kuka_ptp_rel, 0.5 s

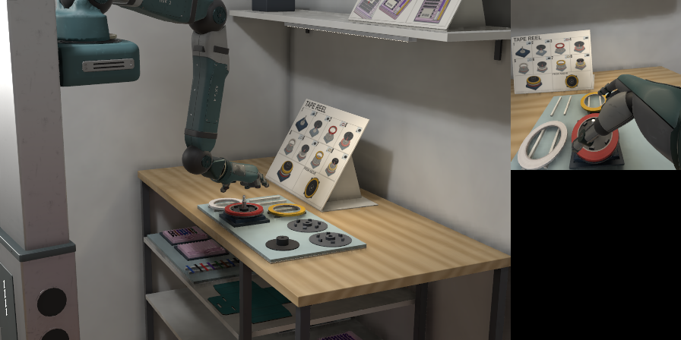R joints -12 94 98 -74 56, 541 139 107, 43 60 -68, 86 -50 10, 72, tips 15 -12 123, 15 106 123, 6 44 79. Torso joints 937. Camera -561 -1610 675, 53 81 -24, 84 -54 0

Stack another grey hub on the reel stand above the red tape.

PTP_REL {A1 3.58, A2 -1.65, A3 -1.32, A4 5.06, A5 -1.76}
GRIP(46.3)
SET_thumb({thumb_x 0.0, thumb_y 18.1, thumb_z -3.6})
SET_index({index_x -0.3, index_y -20.2, index_z -3.2})
SET_middle({middle_x 0.4, middle_y 0.0, middle_z -1.7})
